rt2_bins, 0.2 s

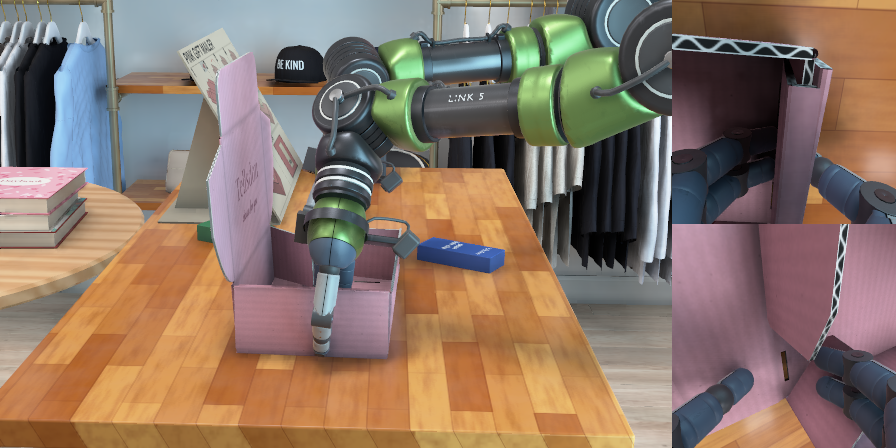R 454 -122 35, 24 39 -89, 6 91 42, 42, tips 0 -30 146, 12 29 147, -12 30 147. L 429 131 20, 12 2 -99, 6 100 2, 3, tips 0 10 144, 12 -11 144, -12 -11 143. Base. Camera 370 1125 422, 4 -96 -27, -100 -5 0

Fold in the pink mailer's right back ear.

0 119 93 144 135 144 137 170 128 128 128 128 128 128 128 128 128 127 128 128 130 129 127 255 128 128 128 128 128 128 128 128 128 128 128 128
